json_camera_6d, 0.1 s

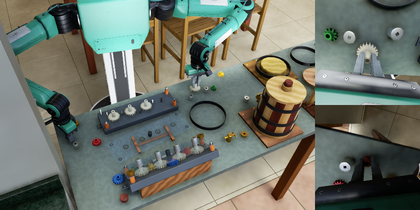R -387 143 1334, 0 69 73, -74 -49 47, 17. L 193 -106 1547, 1 68 73, -95 23 -20, 15. Base. Camera 1092, -1 -68 -73
{"right": {"position": [-0.387, 0.143, 1.334], "rotation": [-0.675, 0.537, -0.506, -0.738, -0.488, 0.466], "gripper": 0.017}, "left": {"position": [0.193, -0.106, 1.547], "rotation": [0.305, 0.695, -0.651, -0.952, 0.227, -0.205], "gripper": 0.015}, "base": [0.000, 0.000, 0.000]}

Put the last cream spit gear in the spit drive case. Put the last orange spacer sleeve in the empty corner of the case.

{"right": {"position": [-0.386, 0.135, 1.327], "rotation": [-0.688, 0.533, -0.494, -0.726, -0.494, 0.478], "gripper": 0.000}, "left": {"position": [0.192, -0.117, 1.535], "rotation": [0.305, 0.694, -0.653, -0.952, 0.226, -0.205], "gripper": 0.000}, "base": [0.000, 0.000, 0.000]}
